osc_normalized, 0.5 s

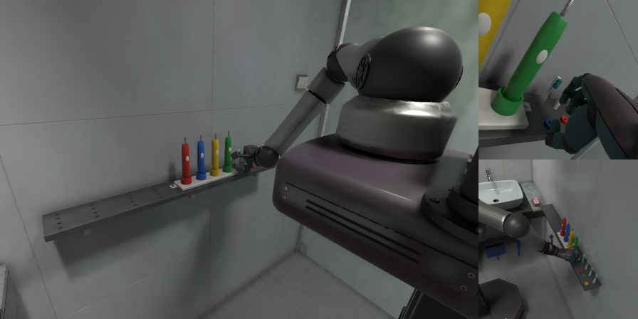R 600 -263 42, 49 -24 -84, 69 -48 54, 16, tips 17 25 107, 17 69 107, 6 43 74, -10 40 66, -21 39 60. Base. Camera -24 394 415, 66 -66 -37, -69 -72 6

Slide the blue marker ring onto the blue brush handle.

[0.022, -0.050, -0.048, 0.412, 0.171, -0.337, 0.66, 0.000, 0.000, 0.000, 0.000, 0.000, 0.000, 0.000, 0.000, 0.000, 0.000, 0.000, 0.000, 0.000, 0.000, 0.000, 0.000, 0.000, 0.000]
